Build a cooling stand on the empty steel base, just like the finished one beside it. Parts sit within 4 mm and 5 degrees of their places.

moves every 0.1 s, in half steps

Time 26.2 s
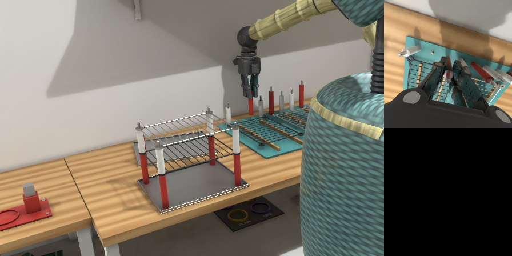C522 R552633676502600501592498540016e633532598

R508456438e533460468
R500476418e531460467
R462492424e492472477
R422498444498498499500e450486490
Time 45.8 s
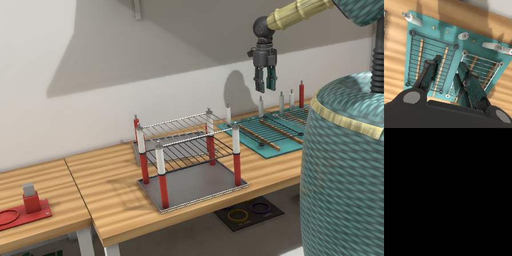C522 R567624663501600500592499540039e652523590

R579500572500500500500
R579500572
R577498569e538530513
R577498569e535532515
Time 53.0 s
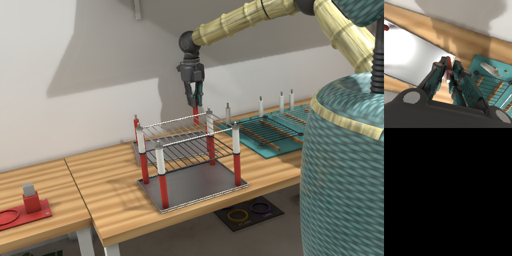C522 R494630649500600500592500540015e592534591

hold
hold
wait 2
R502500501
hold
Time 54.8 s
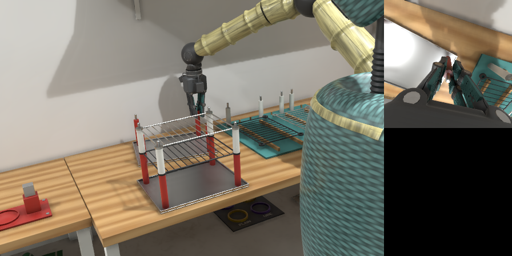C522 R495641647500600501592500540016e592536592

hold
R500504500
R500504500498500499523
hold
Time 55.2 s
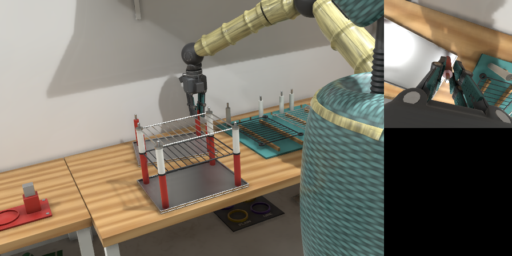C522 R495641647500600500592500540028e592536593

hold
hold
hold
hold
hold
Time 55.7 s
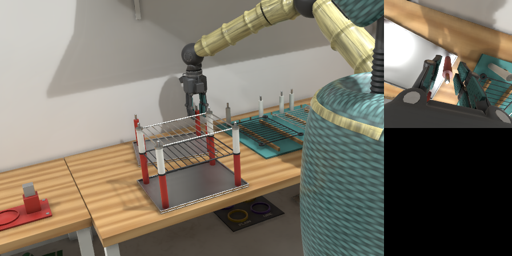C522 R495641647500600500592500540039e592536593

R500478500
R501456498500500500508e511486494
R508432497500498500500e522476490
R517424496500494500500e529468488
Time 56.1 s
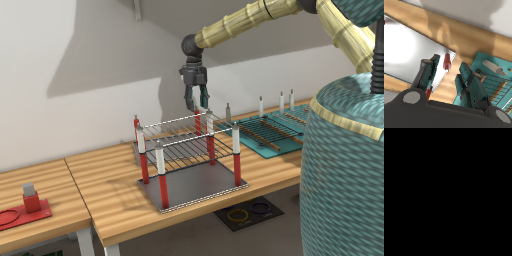C522 R496631647500600500591500541047e594533591

R528440496500484500500e539472495
R535470493500472500500e546484504
R544494492500464500500e551492508
R551504493500464500500e556494510
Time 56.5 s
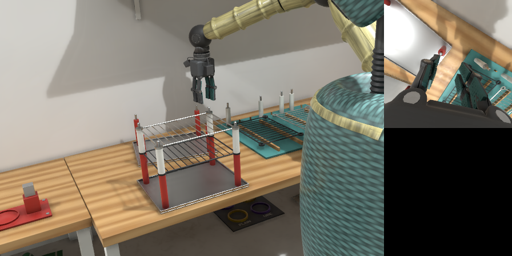C522 R505625645500600500580500560047e604529591

R554506490500464500500e557496513
R552510489501464498500e557500513
R550512490501464498500
R546512493498464499500
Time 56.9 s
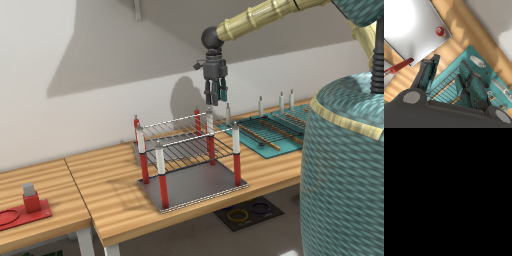C522 R516628643500600501561500580047e617528594

R545510491498464499500
R547514491500464500500
R549514492500464500500
R550514490500466500500
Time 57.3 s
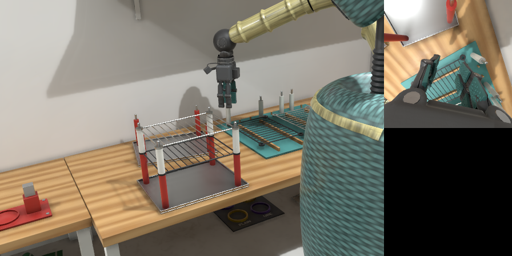C522 R527631641500600500536500593047e629530596

R550514490500466500500e554514511
R549514492501464498500e556516512
R549514492501464498500
R550514490498466499500
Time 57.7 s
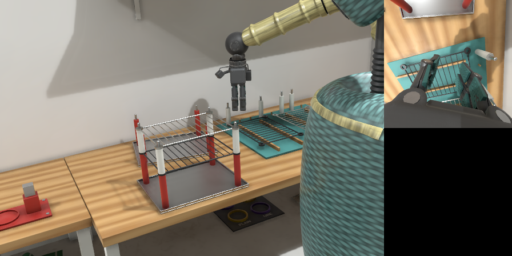C522 R537634639500600500510500599047e641532598

R550514490498466499500
R549516492500464500500
R548516489500464500500
R550514490501464498500e554522505
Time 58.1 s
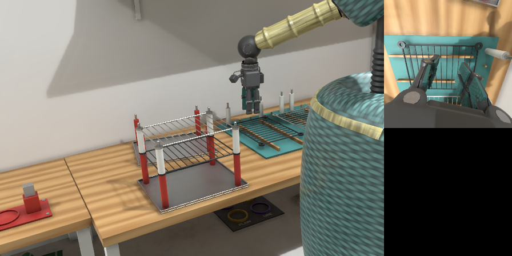C522 R548637637500600500483500599047e653536599

R547512491501466498500
R542514492500468500500
R533510494500476500500
R523506497500484500500
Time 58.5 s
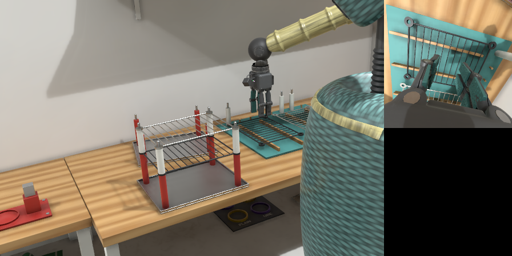C522 R557640636499600500463499593047e663540599

R510502498
R503502497
hold
hold
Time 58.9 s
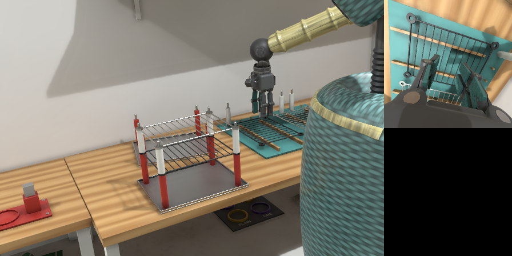C522 R558640636500600500461500592047e665541599

R500518500498498499500
R504538502
R506554502e496522514
R504554502e496522514
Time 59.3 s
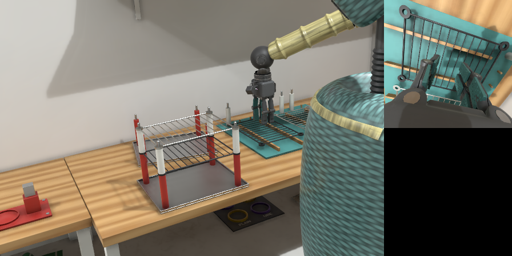C522 R559649636500600499460501592047e664543601

R502546501e493518512
R500534500e494512508
R501528498e495510507
R501524498e495508507
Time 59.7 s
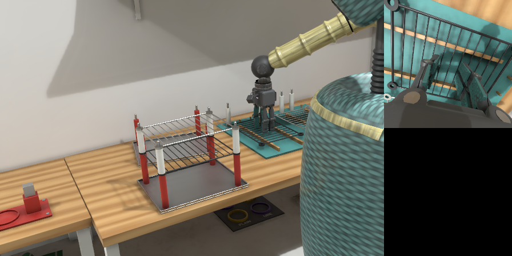C522 R559657636500600499460501592047e663547603

R500514500e497504503
Re499502502
hold
R499498497502500501460
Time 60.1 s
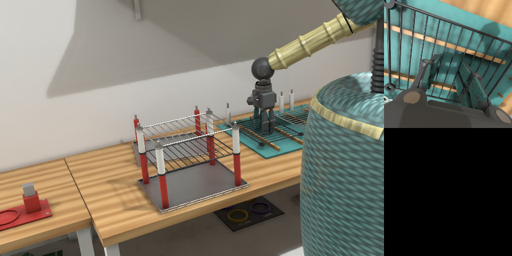C522 R559658636500600500460500592047e662547604

R498500499502500501460
R498498499500500500460
R500498500500500500490
R500498500500500500490
R499498497500500500490
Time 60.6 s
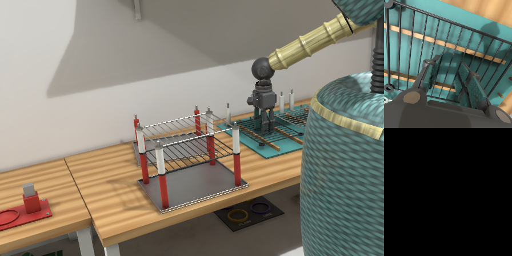C522 R559658636500600500460500592042e662547604

R499498497
hold
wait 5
R498496499
hold
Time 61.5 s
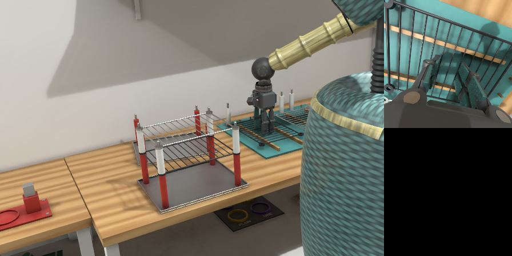C522 R559658636500600500460500592042e662547604

hold
hold
R499478497
R499454497
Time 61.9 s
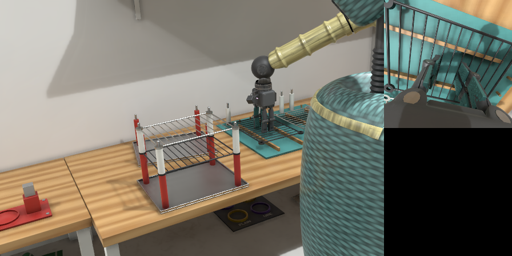C522 R559655636499600500460500592042e663546603

R499424497e516478483
R498406499e517474479
R490400498501504498500e505468478
R476406494501512498500
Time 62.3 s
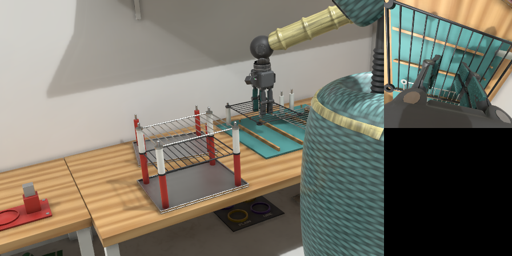C522 R557635636500600500462500593042e666540599

R457422489498522499500
R441434486500532500500
R434444488500534500500
R432444487500536500500e437464485
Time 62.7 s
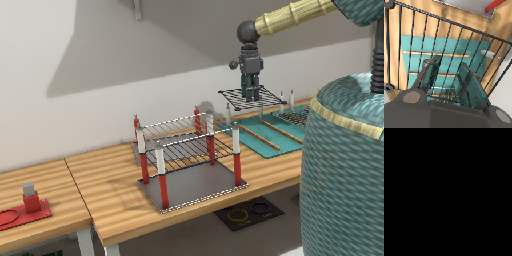C522 R545622634500600500485500599042e655531595

R433444485500536500500e438466483
R433446485500536500500e437466480
R431450484500536500500e435468479
R428454485502534501500
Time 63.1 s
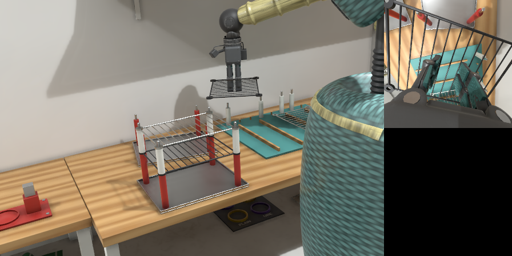C522 R530610631501600500514500599042e641523591

R426464485502534501500
R424470484499536502500
R422480485499536502500
R420488484500536500500e421492482
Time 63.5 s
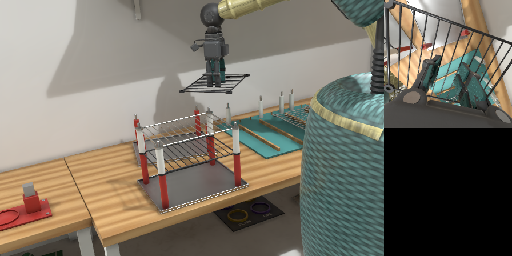C522 R513605627500600500540500592042e624518586

R416494483500536500500e418496483
R414498482502534501500e417498481
R414500482502534501500
R414498482500536500500
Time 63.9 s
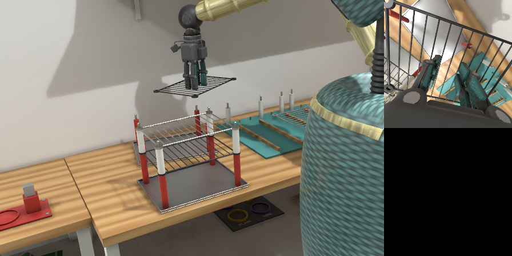C522 R494605624501600500564500577042e605518581

R416498483499536502500
R418502483501536503500
R428508485502536501500e430514480
R440516488500534500500
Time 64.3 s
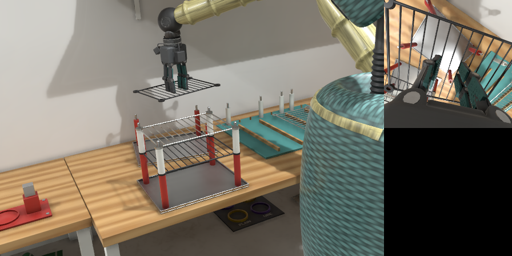C522 R477606620500600500583500556042e587520576

R452534491500534500500
R464550494502536501500
R479564493502534501500
R493568497500532500500
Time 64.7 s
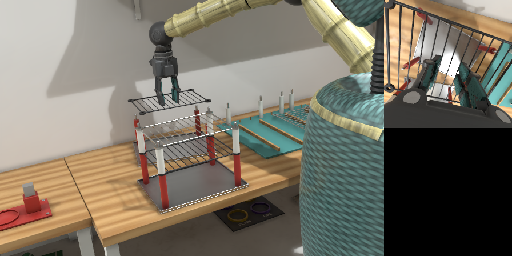C522 R470618619501600500594499533042e576524573

R500558500499524502500
R502540501499516502500e495510507
R503518499500508500500e500506506
hold
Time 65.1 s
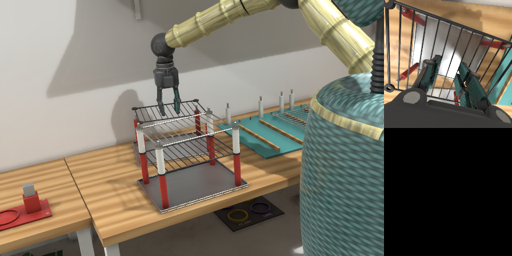C522 R471626619500600500597500522042e574526574

hold
hold
R500510500503500499500
R499522497
R499526497
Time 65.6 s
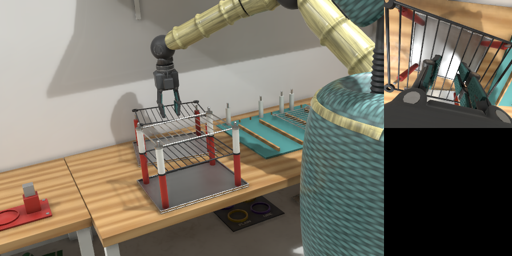C522 R471628619501600501597499522042e573527574

R500520500
R500520500
R501520498
R499522497
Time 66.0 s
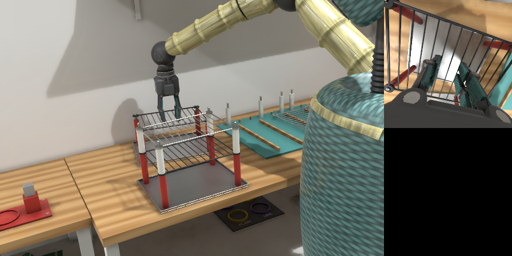C522 R471633619501600501597499522042e572528574

R500520500
R500512500
hold
R501500498
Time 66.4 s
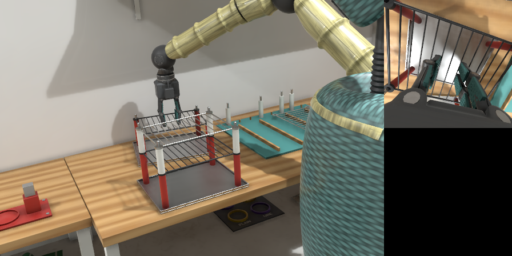C522 R470636619501600501597499522042e571529575

hold
R500502500500500500510
R500502500500500500505
hold
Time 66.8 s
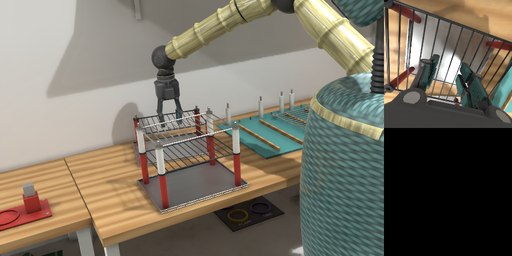C522 R471637619501600501597499523046e571529575

hold
hold
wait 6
R500482500
R504462502500500500492
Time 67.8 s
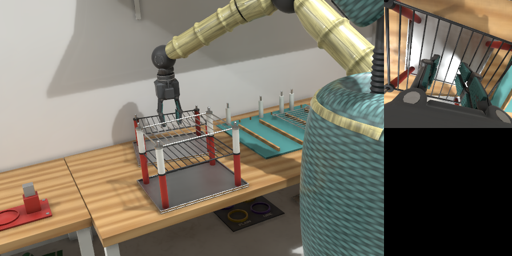C522 R471635619501600501597499523047e571529575

R517444511e526480500
R532440526500498500500e540480508
R554460546500494500500e551484519
R569488559500492500500e557494530
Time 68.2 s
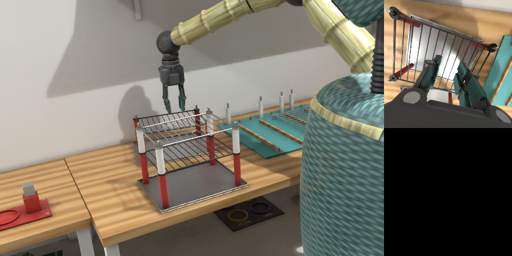C522 R478624625501600501597499525039e579525576

R577502565500492500500
R579502565500494500500
R577500565500494500500
R575502564500492500500e560508533
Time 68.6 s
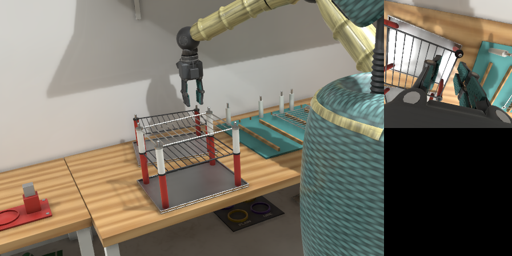C522 R494625639500600501595500530039e593524583

R577506565500492500500e559512535
R577508565498494499500e556512532
R575510564500494500500e552514530
R573514563500492500500e551516528
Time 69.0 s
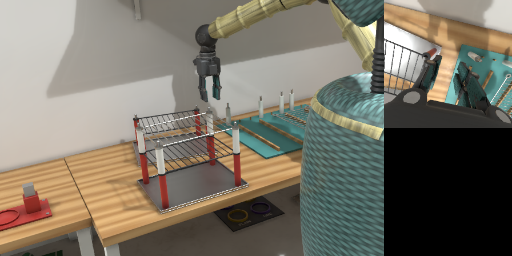C522 R511626653500600500594500535039e606527590

R572520560501492498500e545518527
R565522553501494498500e539518525
R549518540500496500500
R532512526500496500500
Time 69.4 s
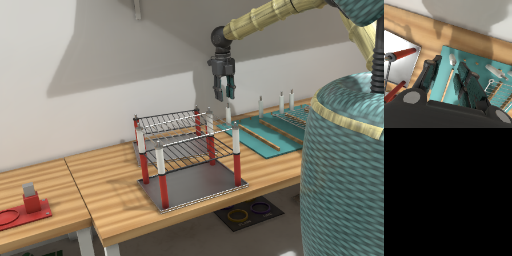C522 R525631665500600500592500540039e615531596

R514506512
hold
hold
R501498498
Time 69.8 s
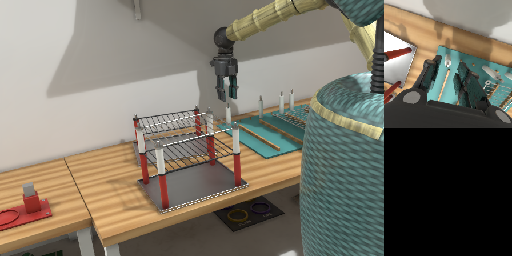C522 R527632666500600500591500541039e616532596

hold
hold
R498518499
R498540499
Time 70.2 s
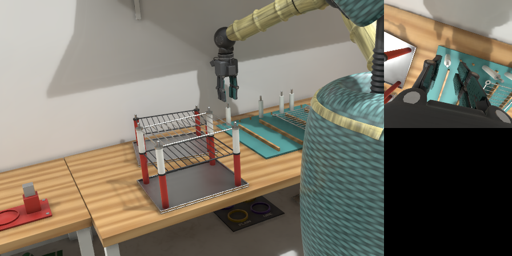C522 R527633666500600500591500540039e615532596

R498556499
R498558499
R498550499e495522513
R500534500e498518510
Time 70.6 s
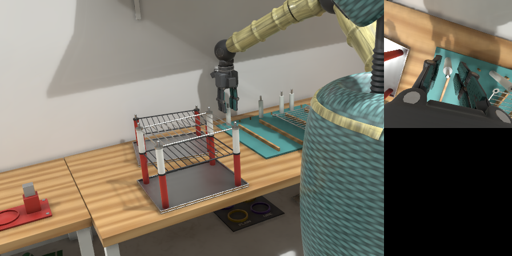C522 R527645666500600500591500540039e613536599

R500518500e500510506
hold
hold
R501498498500500500461
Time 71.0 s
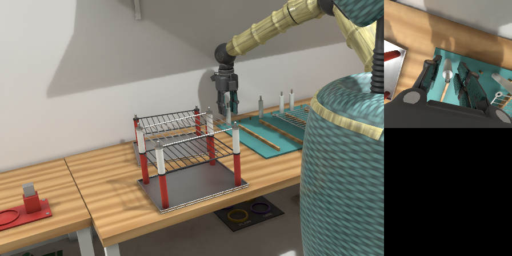C522 R527647666500600500591500541039e613538600

hold
hold
hold
hold
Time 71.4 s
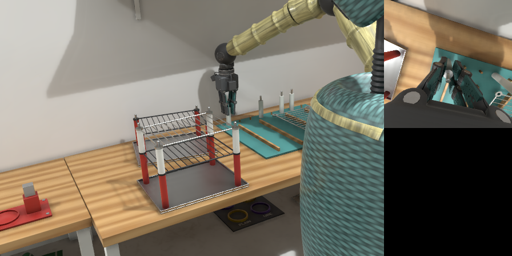C522 R527647666500600500591500541016e613538600

hold
R498480499
R499460497
R506446485
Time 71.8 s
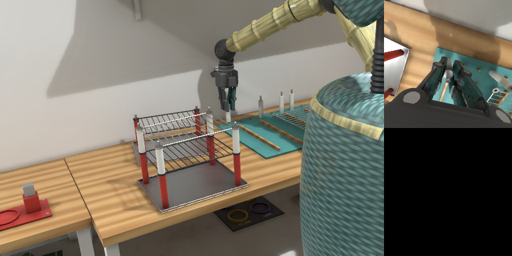C522 R527642666500600500591500540016e614536599

R512444470
R516452442
R510462418e532448464
R487462412e515454463
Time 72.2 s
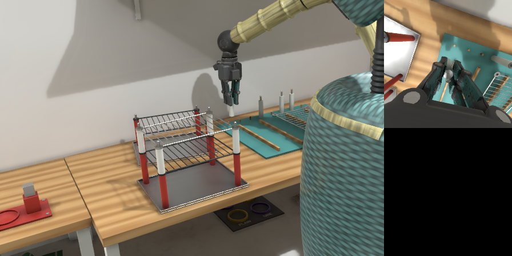C522 R530632652500600501591500540016e620525592

R459456422e487462464
R434452434e464472468
R422452442e451480471
R418454447e446486473
